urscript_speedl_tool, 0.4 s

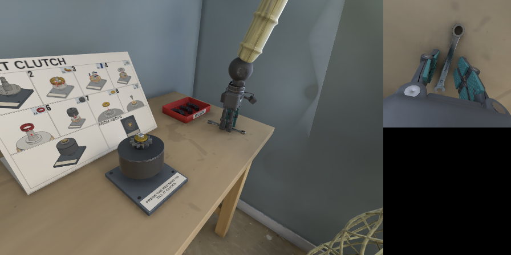R 193 356 669, 0 100 0, -50 0 -87, 44. Camera 375, 5 50 86, 100 -10 0

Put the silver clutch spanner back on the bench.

speedl(in_tool([-0.002, 0.001, -0.010, 0.00, 0.00, 0.00]), a=5)
rq_move(155)
